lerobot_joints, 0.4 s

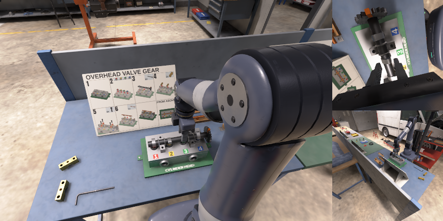R joints 1 15 107 0 61 89, 385 -5 128, -6 0 -100, -100 0 6, 34. Torso joints 499. Base. Head -11 46. Camera 20 137 666, 68 -14 -72, -20 -98 0
{"j1.pos": 1.0, "j2.pos": 15.3, "j3.pos": 106.6, "j4.pos": 0.1, "j5.pos": 61.3, "j6.pos": 89.2, "grip.pos": 31, "t1.pos": 499.3, "forward.pos": 0.0, "left.pos": 0.0, "turn_left.pos": 0.0, "pan.pos": -11.4, "tilt.pos": 45.9}

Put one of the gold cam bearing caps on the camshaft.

{"j1.pos": -9.1, "j2.pos": 11.1, "j3.pos": 104.9, "j4.pos": 2.9, "j5.pos": 66.8, "j6.pos": 98.7, "grip.pos": 31, "t1.pos": 499.3, "forward.pos": 0.0, "left.pos": -0.1, "turn_left.pos": 0.0, "pan.pos": -11.5, "tilt.pos": 45.9}
